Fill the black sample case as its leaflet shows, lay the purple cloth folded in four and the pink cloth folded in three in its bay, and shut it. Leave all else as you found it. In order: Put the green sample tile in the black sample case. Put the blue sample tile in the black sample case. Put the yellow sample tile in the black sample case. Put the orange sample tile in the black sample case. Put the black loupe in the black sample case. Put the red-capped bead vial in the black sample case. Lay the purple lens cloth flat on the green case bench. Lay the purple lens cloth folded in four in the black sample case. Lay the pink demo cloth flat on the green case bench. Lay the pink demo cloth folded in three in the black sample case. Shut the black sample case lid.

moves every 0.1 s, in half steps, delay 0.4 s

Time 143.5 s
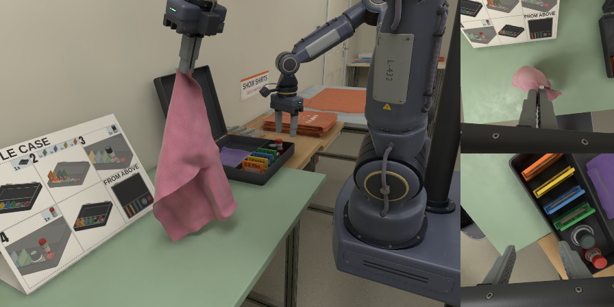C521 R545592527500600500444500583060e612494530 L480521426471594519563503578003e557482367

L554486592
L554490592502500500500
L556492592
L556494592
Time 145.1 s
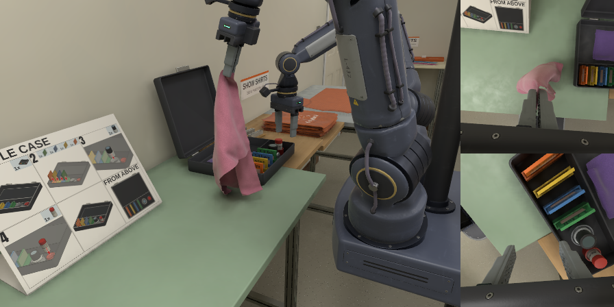C521 R545592527500600500444500583060e612493530 L498533458474596514549500587003e545482379

L461568426495500493500
L462568428495500493500
R501498496 L461568426495500493500
R489496477500498498500 L461568426495500493500
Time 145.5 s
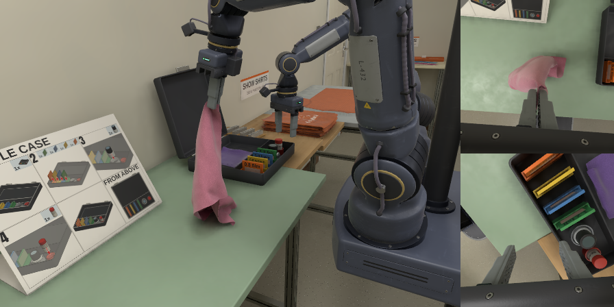C521 R545592527500600500444500583060e612493530 L488548442480597511549500587003e548483374

R475494456500494498504 L461568426495498493500
R459492434500490500500 L459568426495498493500
R448490419500488500507 L461566428495500493500
R444490410500488500500 L461568426495500493500e454522494
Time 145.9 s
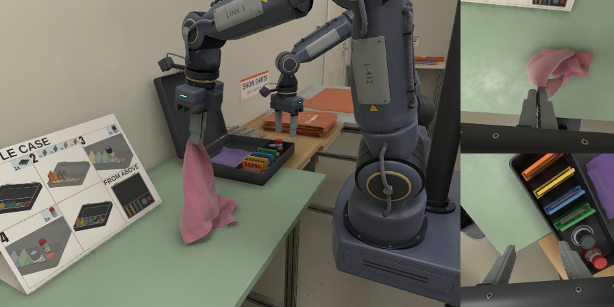C521 R544591526500600500444500583060e612493530 L480563426486599508550500587003e546483372

R444490408500486500508 L461568426495500493500
R444488412500486502500e429520489 L462566428495500495500
R444488410500486502503 L462566428495500495500
R444490410500488500500 L465560435495500493500
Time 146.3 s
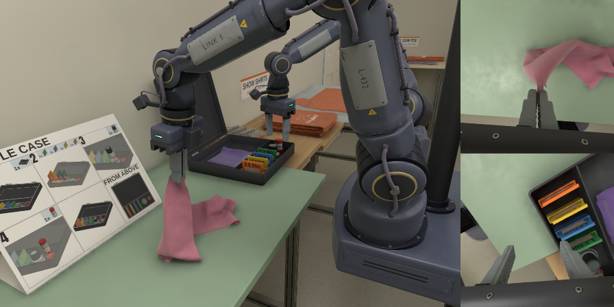C521 R534590511501600500438501578067e603495530 L470579410492600505549500587003e539486373

R442490408500486500503 L470554442
R445490412500486500500 L477540456497500497500
R449488415500488502500 L488524471
R450490419500488502500 L497510487498500500500
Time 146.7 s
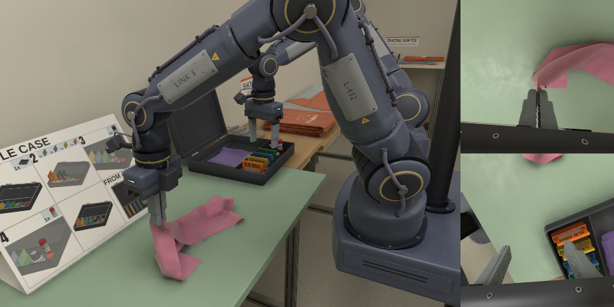C521 R521588491500600500430500571073e587499526 L462594394497600502549500587003e528492371

R458492431500490502503e446528457 L501500496
R466494448500492500500
R479494467500494500500
R492496482
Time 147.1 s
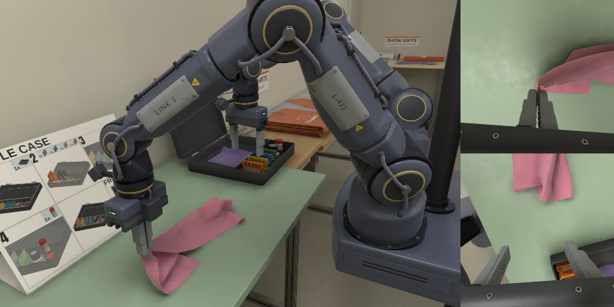C521 R509585471501600501423500564077e571503516 L457602386500600500549500587003e520498370

hold
hold
hold
hold
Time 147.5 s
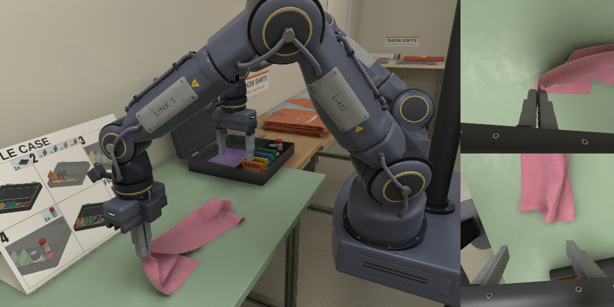C521 R502584461501600501420500560080e562508508 L457602386500600500550500587003e520499370

hold
hold
R503498503
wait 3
R502520490500504502490
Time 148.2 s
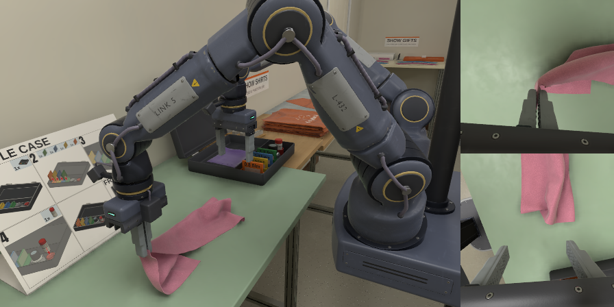C521 R502584461501600501420500560080e561508508 L457602386500600500550500587003e520499370

R503544478500508502470
R501568466498512500500
R501584459498516500460
R501594459500516502462
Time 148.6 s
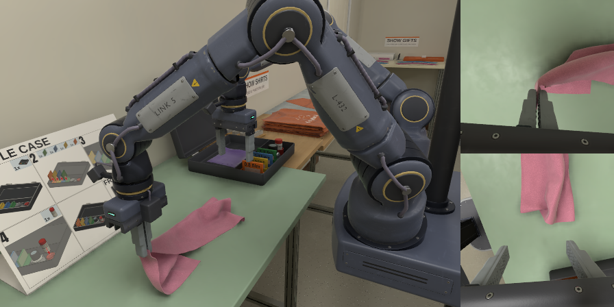C521 R502585461500600501420500560080e562508508 L457602386500600500550500587003e520499370

R502590464500514502500
R503586476500510502500e465544480
R502576490
R503564497
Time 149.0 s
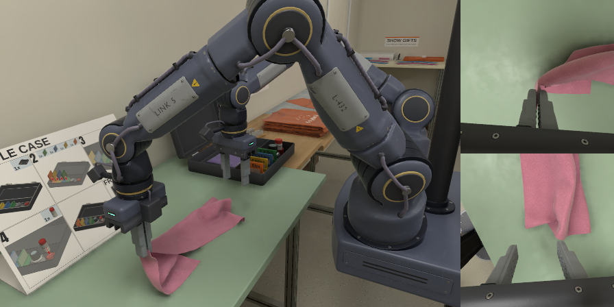C521 R501601453501600500427501568047e556513504 L457602386500600500550500587003e520499370

R502548498
R502534500
R502522502
R502512500
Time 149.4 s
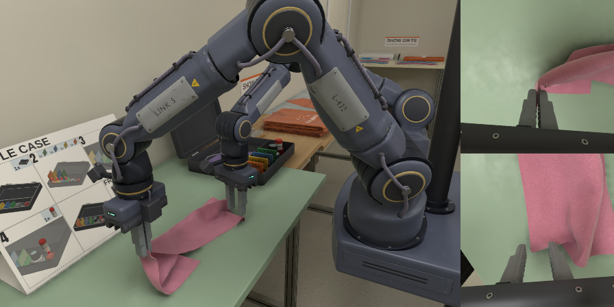C521 R501620448500600500431500572030e549521499 L457602386500600500550500587003e520499370

R504506501500500500490
hold
hold
hold
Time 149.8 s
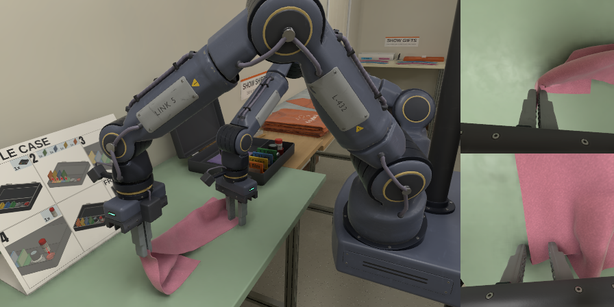C521 R501626448499600500431500572030e546525497 L457602386500600500550500587003e520499370

hold
hold
hold
hold
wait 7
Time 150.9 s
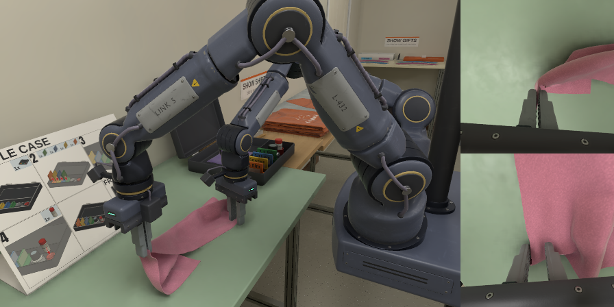C521 R501626448499600500431499572020e546525497 L457602386500600500550500587003e520499370

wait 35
R504506501498500498490
hold
hold
hold
hold
R506506499498498500497
hold
hold
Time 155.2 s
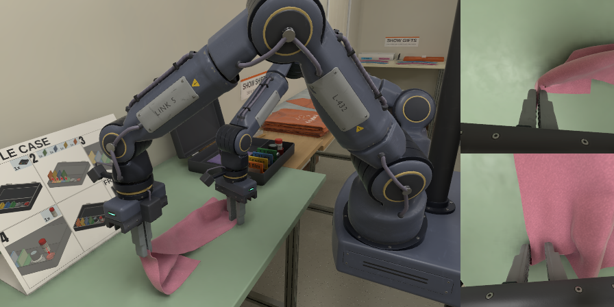C521 R501626448500600500431500572020e546525497 L457602386500600500550500587003e520499370

R506506499500500500495
R506506499500500500495
R506506499498500498500
hold
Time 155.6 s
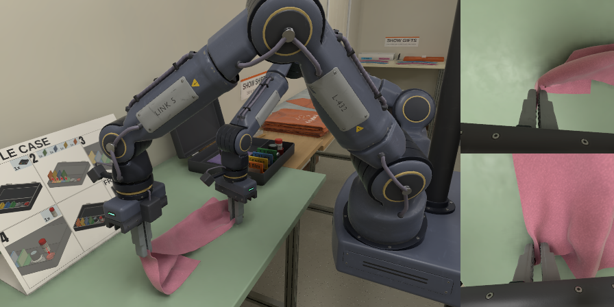C521 R501626448499600500430500572009e546525497 L457602386500600500550500587003e520499370

hold
hold
hold
hold
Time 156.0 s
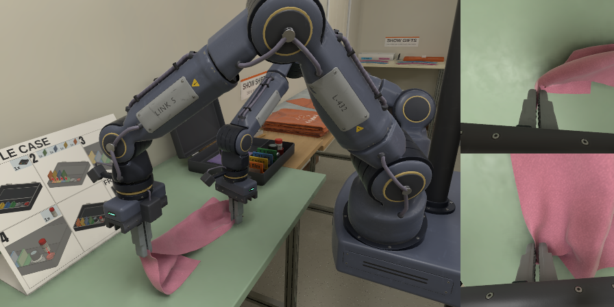C521 R501626448499600500430499572002e546525497 L457602386500600500550500587003e520499370

R502488511500498500500 L499488506500510500500
R498470520500496500500 L495476513500520500500
R494448527498494500500 L494464519500528500500
R493434533498494500500 L491458521500534500500
R490430535500494500500 L489456520500536500500
R490432535500492500500 L489458520500536500500
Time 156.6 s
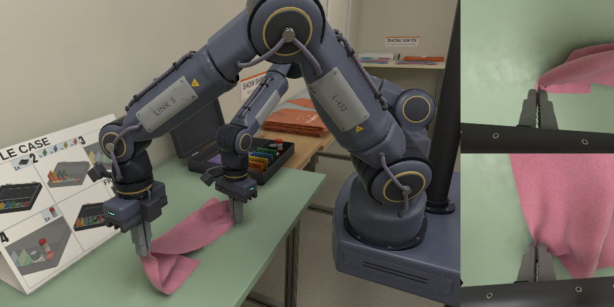C521 R501625449500600500430500571002e547525498 L457601386500600500552500585003e520499370

R490432535500492500500e519482527 L491458521500538500500
R490430537500494500500 L491456521500538500500
R492432537500494500500 L491456523500536500500
R492434535500492500500 L491460521500536500500
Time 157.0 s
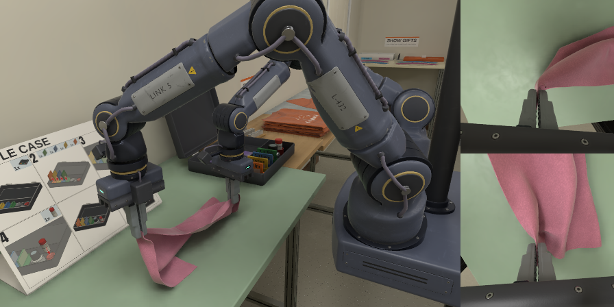C521 R499612456500600499427500568002e551519503 L454593390500600500571500570003e521498370

R490434537500492500500 L489460520500536502500
R487434540500492500500 L489458522500536502500
R489440543500494498500 L489460524500536500500
R489444543502494500500 L488462526500536500500
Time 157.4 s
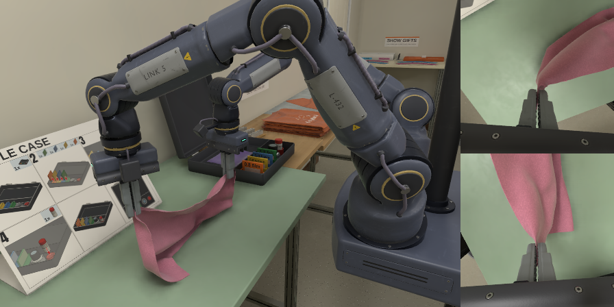C521 R496598464500600499423500564002e556514509 L452584395501600500588499548003e521497371

R489452539500492500500 L488466526500536500500
R489452541500492500500 L488468526500536500500
R488456545500494500500 L488470528500536500500
R488458545502494500500 L487470530500536500500
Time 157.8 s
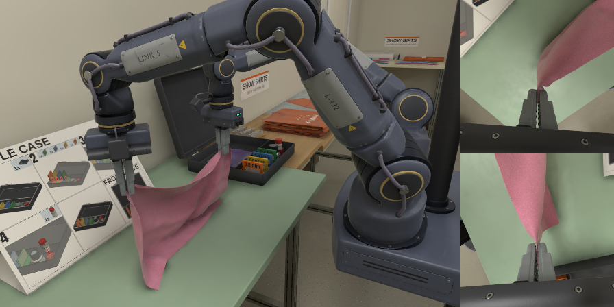C521 R493583472500600499420501560002e560511511 L449575399500600500598500521003e520497372

R488462545502494500500 L486470528500536500500
R488462546500494500500 L485470530500538502500
R488462546500494500500e493512505 L485472532500536502500
R491464543500494500500 L485474530500534500500
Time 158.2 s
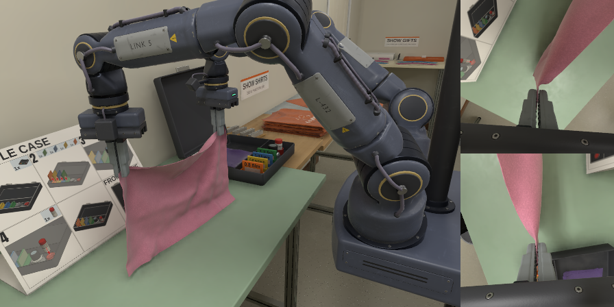C521 R490573481500600499417501555002e562509513 L445568405500600500600500493003e517499375

R492470535500496500500 L489478524500528500500
R495478523 L492484517500520500500
R499488512502498500500 L498490510500512500500
hold
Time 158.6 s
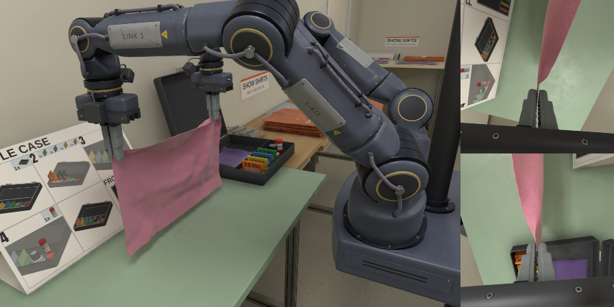C521 R487565491500600500414500551002e562510513 L441562412500600500594500466003e513502379

hold
hold
hold
hold
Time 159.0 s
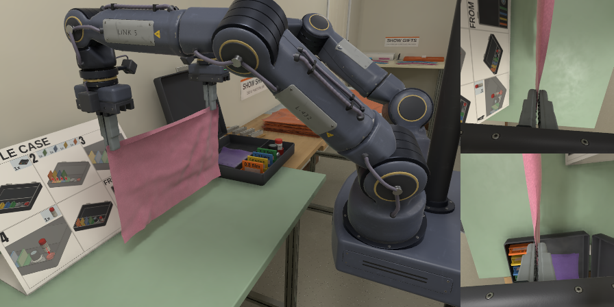C521 R485560497500600500413501549002e561511513 L439559416501600500587499451003e510505382

hold
hold
hold
hold
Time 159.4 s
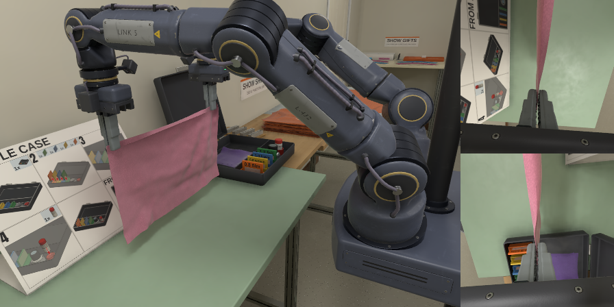C521 R485560497500600500413500549002e561511513 L439559416501600500587499451003e510505382

hold
hold
hold
hold
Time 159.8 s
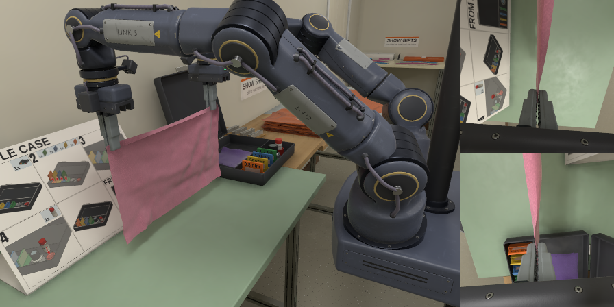C521 R485560497500600500413500549002e561511513 L439559416501600500587500451003e510505382

hold
hold
hold
hold
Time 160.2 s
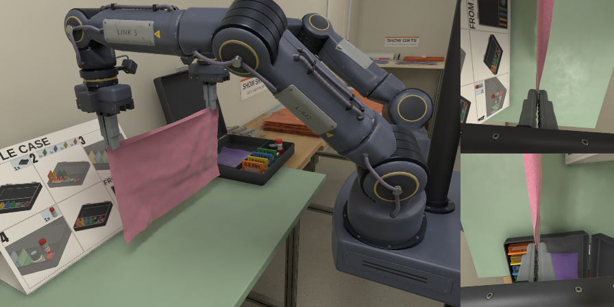C521 R485560497500600500413500549002e561511513 L439559416501600500587500451003e510505382

hold
hold
hold
hold
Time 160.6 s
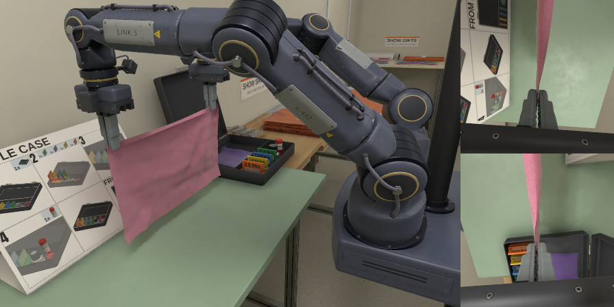C521 R485560497500600500413500549002e561511513 L439559416501600500587500451003e510505382

hold
hold
hold
R513516495503500505500 L513520495503500507500
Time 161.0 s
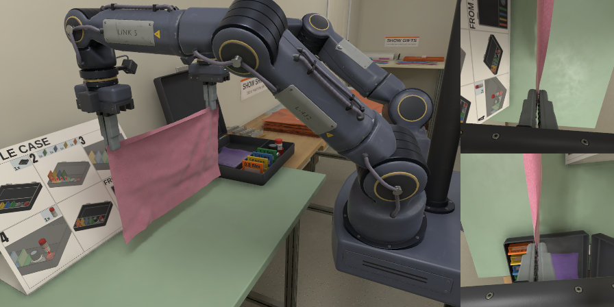C521 R485560497500600500413500549002e561511513 L439559416501600500587500451003e510505382

R525536489506500510500 L525542487506500511500
R537552481507500514500 L539556480507500514500
R546564477505500513500 L546564475507500514500e544476450
R555570473504500509500 L553572471506500510500
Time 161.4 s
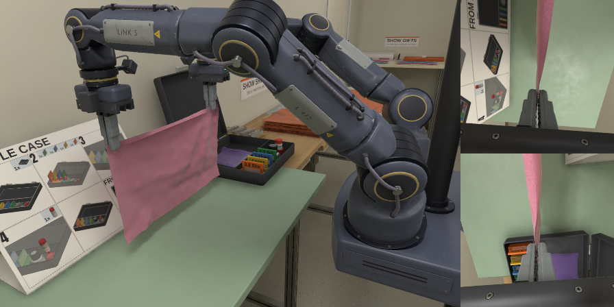C521 R485560497500600500413500549002e561511513 L439559416501600500587500451003e510505382

R560570468503498505500 L560570468503500505500
R565572465501498504500 L565572465502500502500
R567574466501500504500e514494509 L565572465501500504500
R565572467e505498505 L565570465503500505500
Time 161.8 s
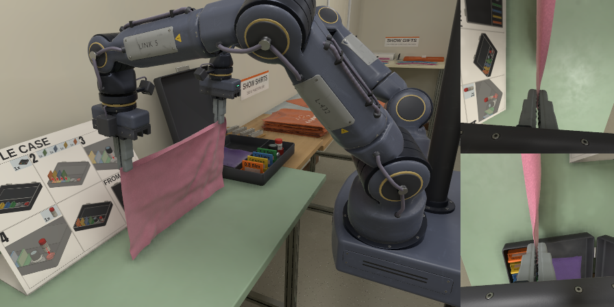C521 R492572493492600505413490549002e570506519 L446572411491600505587510451003e519498372

R565572465502500502500e498498498 L565572465
R565570463503500505500 L565570465502500502500
R563566467 L563566467501500504500
R558558470 L558558470
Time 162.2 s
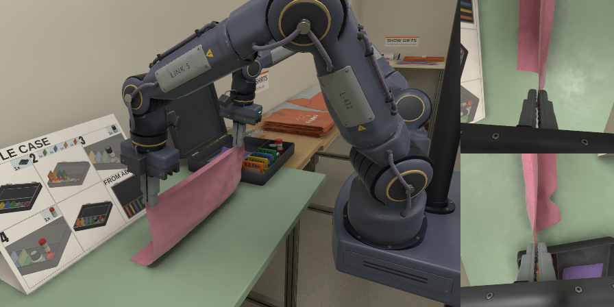C521 R505588485488599507414486548002e575503521 L459588404488599507586514452003e528494366

R553554473 L553554471
R553552471 L552552470
R553550471 L553550473
R553548473 L553546473
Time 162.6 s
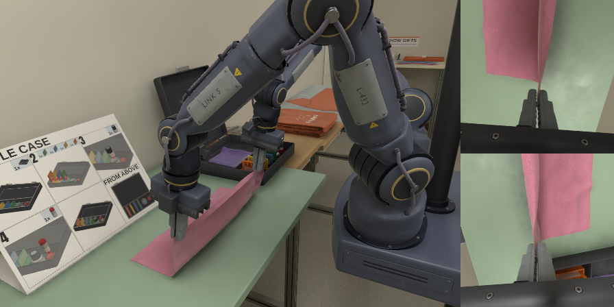C521 R518603477485599508414483548002e574502518 L473604397485599508586517452003e532492363

R548544476e473514476 L549544474
R539534480e476514480 L537534479
R530526486500500502527 L528524486500500500527
R516512493 L516512493
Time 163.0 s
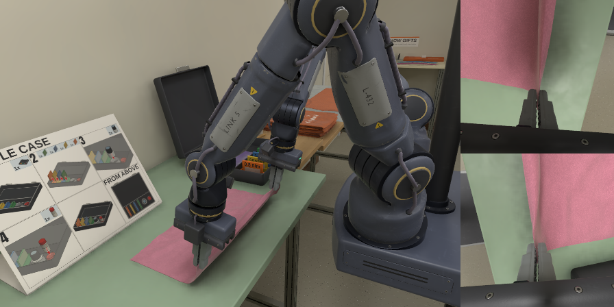C521 R530615471485599508414483548002e569503514 L484616390485598508586517452003e532493362

hold
hold
hold
hold
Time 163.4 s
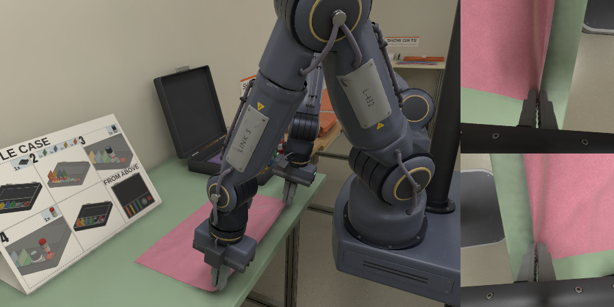C521 R538624466485598508414483548002e564505508 L492624385485598509586517452003e529495362

R504498499 L504496501
R511490496 L511488496
R516478493 L518478492
R518466492 L518466492
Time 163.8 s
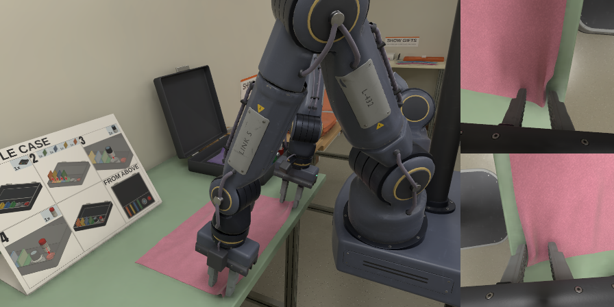C521 R539624466485598508414483548029e564506508 L493624385485598509586517452030e529495362

R516462493 L515460495
R511466496 L511464496
R505474497 L507474497
R489480495498508500500 L503480503500492498500
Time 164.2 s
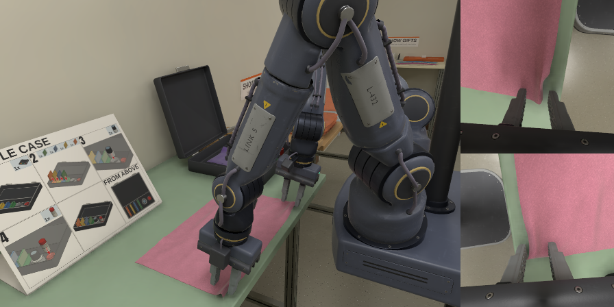C521 R540622465485598508414483548029e565504508 L495622384485599508586517452030e533493361

R473484492498516502504 L506484510500484498504
R456482484495524505500 L506482518500476498500
R445478480494530507507 L508478520501468496507
R439476480494534507500 L509474523501464496500
